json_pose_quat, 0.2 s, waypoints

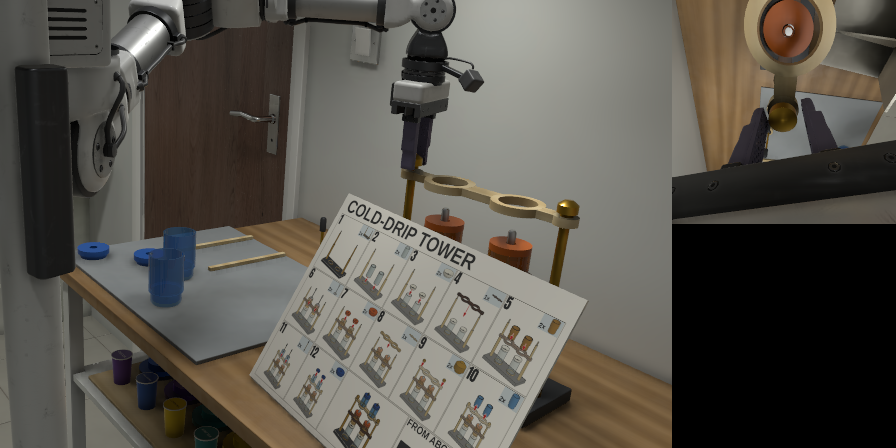R 768 -138 305, 0 0 -100, -99 -14 0, 37. Base. Camera -218 -710 548, 77 56 -30, 60 -79 8
{"arm": {"position": [0.768, -0.138, 0.305], "rotation": [0.001, -0.754, 0.656, -0.001], "gripper": 0.037}, "base": [0.000, 0.000, 0.000]}

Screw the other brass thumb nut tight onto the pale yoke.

{"arm": {"position": [0.768, -0.137, 0.304], "rotation": [0.000, -0.786, 0.618, -0.001], "gripper": 0.019}}
